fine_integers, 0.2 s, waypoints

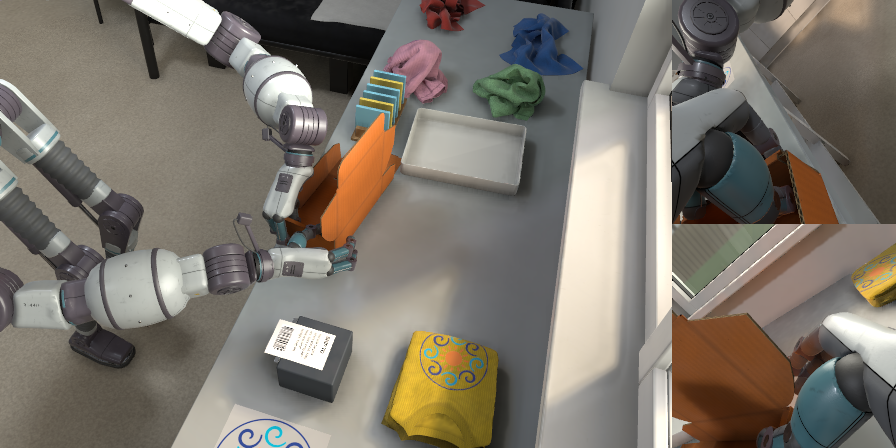R 791 -42 808, 16 91 -37, 98 -18 -2, 53, tips 26 22 154, 30 95 154, 6 95 154. L 682 -21 756, 17 -4 -98, 10 99 -2, 5, tips 20 -41 152, 29 -65 154, 7 -68 152. Base. Camera 1067 -850 1830, -21 63 -75, 95 32 0
79097,-4241,80823,-16458,-13526,-10970,5261,2618,2156,15358,2991,9451,15429,595,9464,15437,68194,-2130,75591,1465,29608,-459,497,2021,-4107,15238,2914,-6473,15436,658,-6815,15162,0,0,0

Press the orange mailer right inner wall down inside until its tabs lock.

79070,-4152,79611,-16500,-13626,-10996,5273,1332,2178,15252,2988,9454,15426,598,9467,15434,68220,-2122,75502,1500,29615,-438,584,2017,-4067,15214,2814,-6573,15436,661,-6914,15157,-2,5,-1
